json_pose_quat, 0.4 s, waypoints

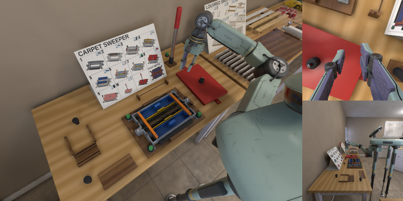R 679 -12 98, -14 19 -97, 81 59 0, 29. Base. Camera 108 360 694, 55 -17 -82, -26 -96 2
{"arm": {"position": [0.679, -0.012, 0.098], "rotation": [0.105, -0.449, -0.886, -0.054], "gripper": 0.029}, "base": [0.000, 0.000, 0.000]}

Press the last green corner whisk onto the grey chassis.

{"arm": {"position": [0.782, -0.065, 0.098], "rotation": [0.097, -0.573, -0.811, -0.071], "gripper": 0.032}}
